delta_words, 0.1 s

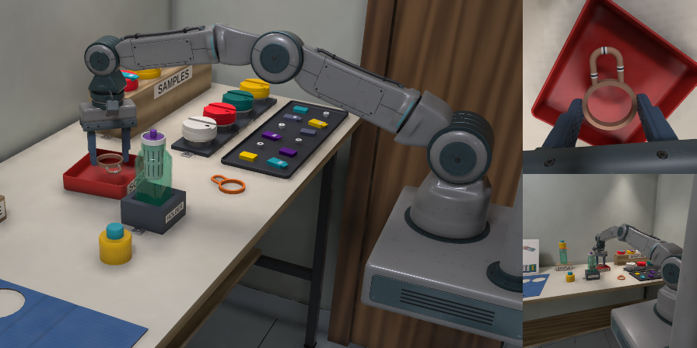R -284 695 1460, 0 100 -1, -93 0 -38, 57. Base. Camera 746, 3 44 90, 100 -6 0

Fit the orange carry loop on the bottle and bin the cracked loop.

R left 1 down 22 close 3 B500500500
